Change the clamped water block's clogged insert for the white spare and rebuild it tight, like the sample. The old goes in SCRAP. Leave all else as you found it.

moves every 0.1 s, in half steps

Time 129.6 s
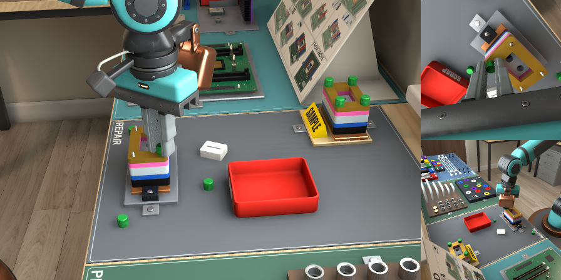C532 R475605416500600500410500544013

R498496501500358500500
R498496500500358500500
R498496500500358500500
R498496500500358500500
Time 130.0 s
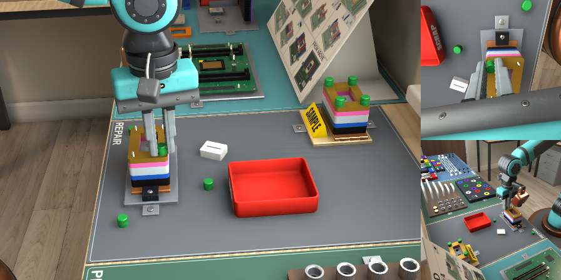C532 R475605416500600500403500474013

R498496499500358500500
R498496499500364500500
R497496500500402500500
hold
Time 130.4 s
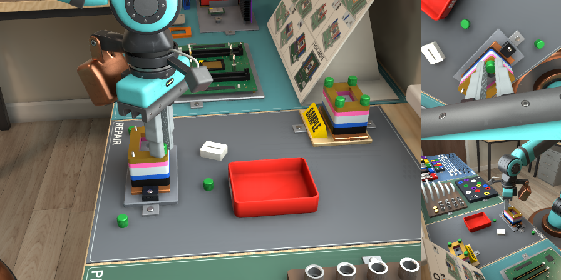C532 R475605416500600500456500410013

hold
hold
R497496499500498500500
hold
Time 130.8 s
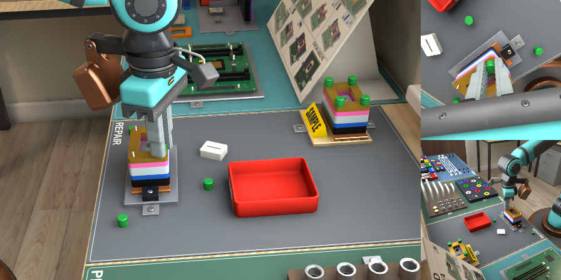C532 R475605416500600500464500407013

hold
hold
R497496499500546500510
R497496499500592500509
R497496499500626500500
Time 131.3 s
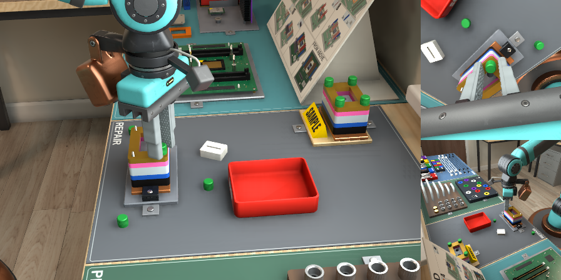C532 R475605416500600500446500416023

R498498501500638500500
R499498501500642500500
R498498499500642500500
R498498499500642500500
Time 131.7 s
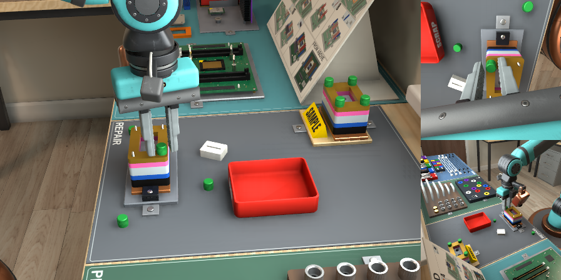C532 R475605416500600500404500471022

R498498500500642500500
R498498500500644500500
R498496498500644498500
R497496499501642497500
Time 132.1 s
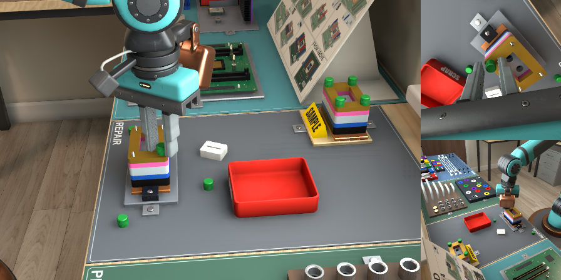C532 R475605416499600500413499550022

R497496500500642497500
R497498500500642500500
R498498499500642500500
R498498499500642500500
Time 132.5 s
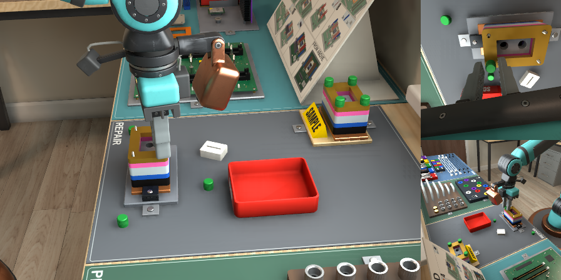C532 R475605416500600500478500597022

R498498500500642500500
R498498500500644500500
R498498499500644500500
R497498499500642500500
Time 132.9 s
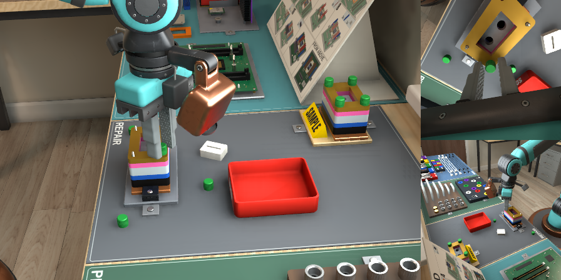C532 R475605416500600500556500583022

R497496500500642500500
R498498499500642500500
R498498499500642500500
R498498499500642500500
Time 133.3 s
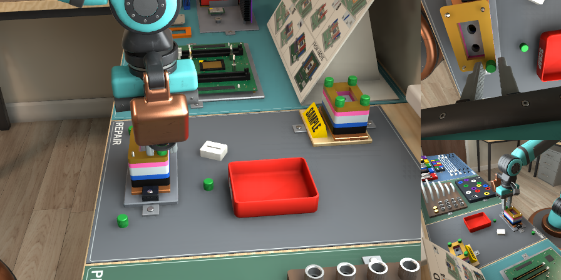C532 R475605416500600500600500505022

R498496500500642500500
R498496500500642500500
R500498500501636502500
R499498498501598502500
